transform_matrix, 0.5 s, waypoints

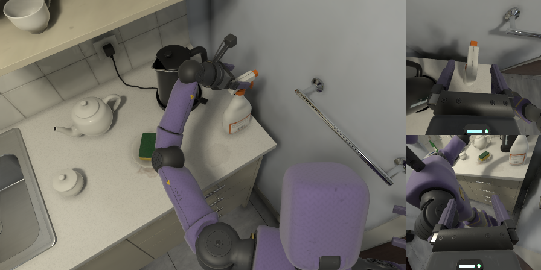R 161 -190 309, 15 94 -29, 94 -22 -24, 68. L 505 201 289, 58 -58 -58, -71 -71 0, 68. Camera -55 146 925, 48 15 -87, 23 -97 -4
right matrix: 0.294 0.944 0.150 0.161 0.239 -0.224 0.945 -0.190 0.925 -0.242 -0.292 0.309; gripper: 0.068
left matrix: 0.405 -0.709 0.577 0.505 -0.409 -0.705 -0.579 0.201 0.818 -0.002 -0.576 0.289; gripper: 0.068

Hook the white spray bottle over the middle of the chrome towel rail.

right matrix: 0.293 0.944 0.150 0.161 0.239 -0.224 0.945 -0.190 0.926 -0.241 -0.292 0.309
left matrix: 0.405 -0.709 0.577 0.507 -0.409 -0.705 -0.579 0.198 0.817 -0.002 -0.576 0.277
